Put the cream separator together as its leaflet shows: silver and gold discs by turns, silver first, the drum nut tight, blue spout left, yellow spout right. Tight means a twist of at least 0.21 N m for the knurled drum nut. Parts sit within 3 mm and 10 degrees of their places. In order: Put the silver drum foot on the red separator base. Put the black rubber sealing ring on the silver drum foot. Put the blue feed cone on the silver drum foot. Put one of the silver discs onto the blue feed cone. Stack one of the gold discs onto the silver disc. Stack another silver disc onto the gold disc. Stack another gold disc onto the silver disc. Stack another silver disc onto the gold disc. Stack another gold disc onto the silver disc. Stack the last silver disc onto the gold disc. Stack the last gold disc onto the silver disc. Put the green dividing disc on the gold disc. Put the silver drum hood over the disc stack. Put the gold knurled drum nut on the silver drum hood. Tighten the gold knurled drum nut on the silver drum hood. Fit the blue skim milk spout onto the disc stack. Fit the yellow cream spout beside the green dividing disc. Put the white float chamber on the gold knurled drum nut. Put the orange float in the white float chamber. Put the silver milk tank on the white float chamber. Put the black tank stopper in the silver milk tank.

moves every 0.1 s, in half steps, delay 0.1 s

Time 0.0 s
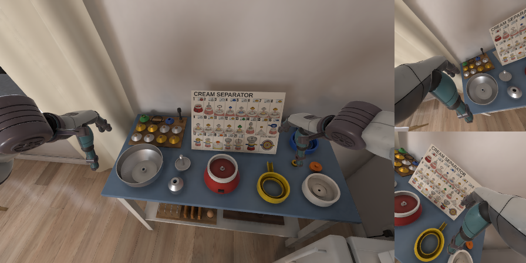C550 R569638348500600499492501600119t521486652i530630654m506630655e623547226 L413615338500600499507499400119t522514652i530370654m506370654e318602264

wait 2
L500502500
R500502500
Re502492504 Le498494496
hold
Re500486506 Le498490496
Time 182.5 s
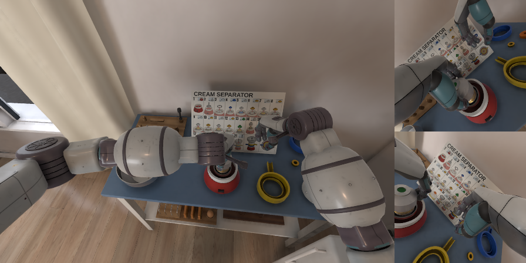C550 R553656365500600500476500597027t521535653i534582654m509581654e583633234 L512665351499600502465501406060t521483653i534403654m509404654e387608320

L500532500
L500518500
hold
L500500500
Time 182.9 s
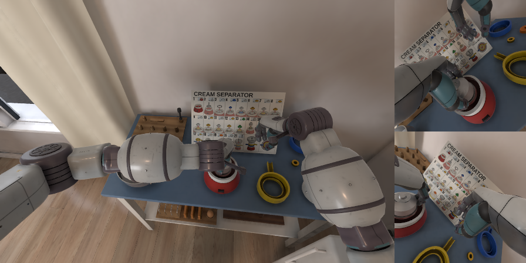C550 R553656365500600500476500597027t521535653i534582654m509581654e583633234 L512672351499600502465501406060t521483653i534403654m509404654e387611318

hold
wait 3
L498500499
L497504500
L499506502
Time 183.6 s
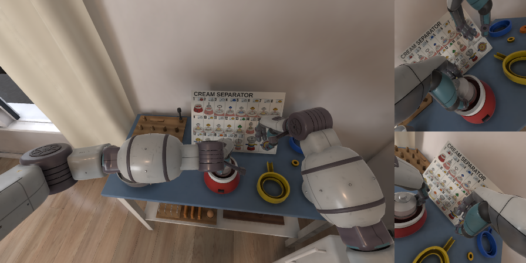C550 R553656365500600500476500597027t521535653i534582654m509581654e583633234 L512672351499600502465501406060t521483653i534403654m509404654e387612318

L500508500
L500506500
L500506500
L500504500
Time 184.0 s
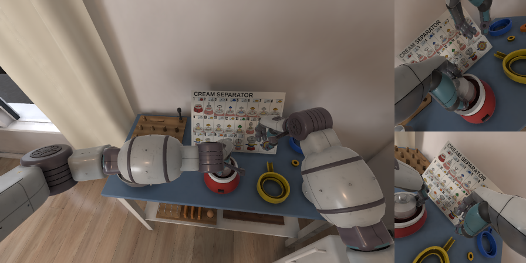C550 R553656365500600500476500597027t521535653i534582654m509581654e583633234 L512674351499600502465501406059t521483653i534403654m509404654e387612317

hold
L500500500
hold
hold
hold
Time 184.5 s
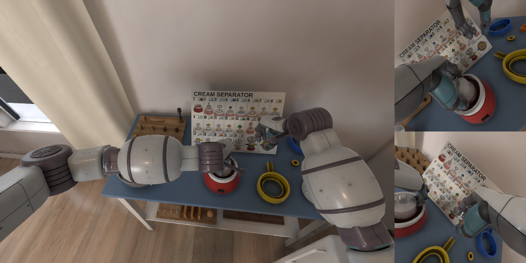C550 R553656365500600500476500597027t521535653i534582654m509581654e583633234 L512674351499600502465501406059t521483653i534403654m509404654e387612317

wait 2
R511508499500504500500t500497500i500503500m501503500 Lt501487499i499506500m500506499
R527518500500508500500t500493500i500507500m501507500 Lt500499500i500501500m500501500
R545532500500512500500m500506500 Lt500501500i500499500m500499500
R561542500500516500500 L500500500
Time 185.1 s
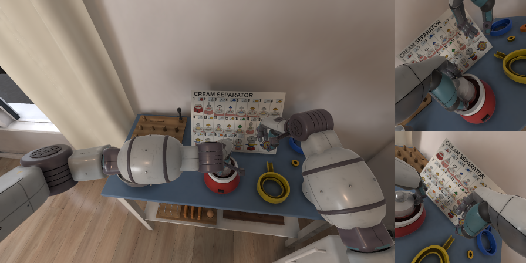C550 R557658365500600500479500598036t521530653i534586654m509586654e583634232 L512674351499600502465501406062t521485653i534402655m509403654e387612317

R572552499500520500500 Lt500501500i500499500m500499500
R579556497501522498500 L500498500i500499500m500499500
R579558497501522498500 Lt500504500i500496500m500496500
R581556499501524498500 Lt500506500i500493500m500492500
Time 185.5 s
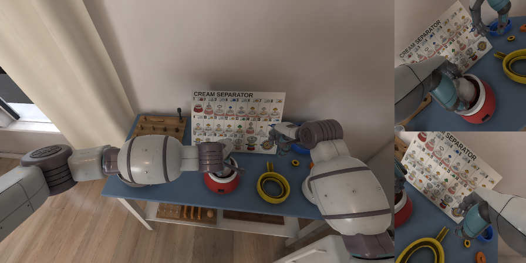C550 R573670366499600500494500600040t521528653i534588654m509588655e581636228 L512673351499600502465501406065t521486653i534401654m509401654e387612317

R581556499501524498500 Lt500504500
R579558497500522497500 L500496500
R572556499500520497500 L500484500
R564552500501518498500 L497470500
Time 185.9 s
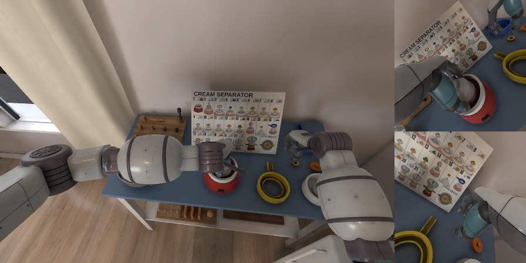C550 R590682366500600499511501599040t521528653i534588654m509588655e579639228 L512673351499600502465501406076t521491653i534394654m509394654e387612318

R541544499501512498500 L487458499
R520534499500506497500 L471452496
R506518500 L440460493500502500500e440478508
L409476489e408482502
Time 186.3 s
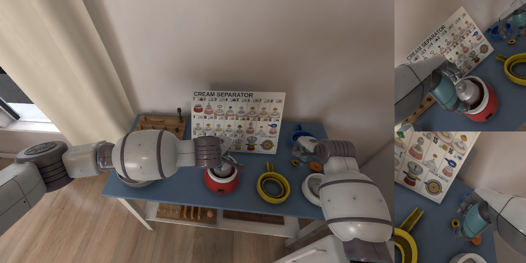C550 R598690366500600499518501598040t521528653i534588654m509588655e577640228 L508663351499600502465502406076t521491653i534394654m509394654e380608319

L393486489497504500500e393488492
L391488488e390488486
L391488488e391484482
L391490488499502502500e391484476
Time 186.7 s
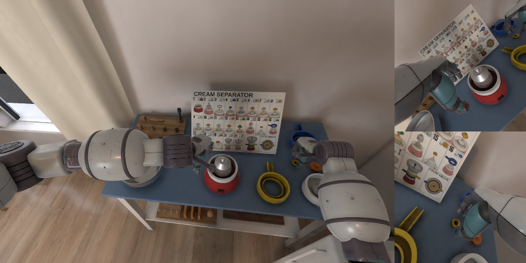C550 R598690366500600500518500598040t521528653i534588654m509588655e577641228 L485660348500600502463502407076t521491653i534394654m509394654e356606316

L393488489e393480471
L393488489497502500500e393476465
L391486488497502500500e392474459
L389488488497502500500e392474454
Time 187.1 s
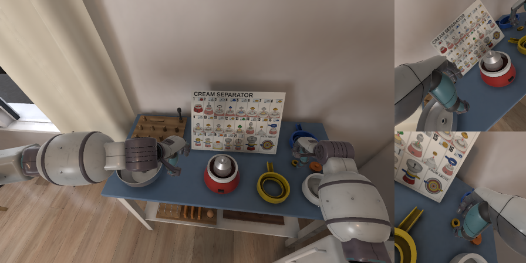C550 R598690366500600500518500598040t521528653i534588654m509588655e577640228 L462657345500600502462501408076t521491653i534394654m509394654e333601308

L391488488e396470449
L393486489499502502500e400466442
L393486489499504502500e402462436
L393488489e403460429
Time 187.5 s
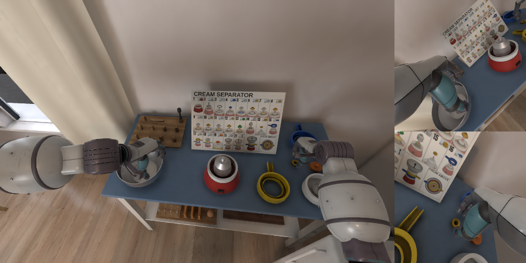C550 R598690366500600500518500598040t521528653i534588654m509588655e577640228 L439654341500600501460501408076t521491653i534394654m509394654e311594294

L391490488497502500500e407460424
L392484490e411456420
L391486488497502500500e416456414
L393486489e423454409
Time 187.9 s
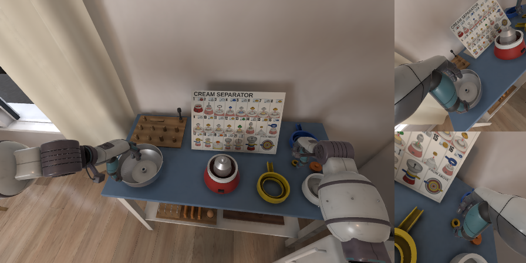C550 R598691366500600500518500598040t521528653i534588654m509588655e577641228 L416651338500600501458501409076t521491653i534394654m509394654e292585276

L397488487500502500500e433454410
L406490489500502500500
L427492492497502500500
L453492496
